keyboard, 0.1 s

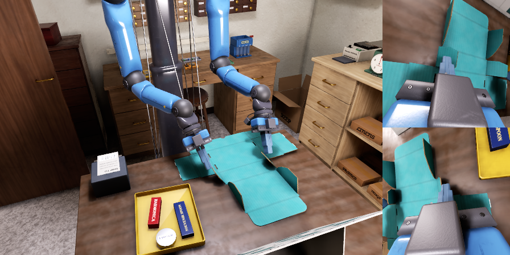R 29 616 704, 37 73 -57, -93 23 -30, 0. L 260 617 779, 4 73 -68, -92 -23 -30, 0. Base. Camera 1536, -3 54 84, 100 5 0

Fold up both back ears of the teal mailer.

R> d12 f11 w3 j1 L> a12 f11 s3
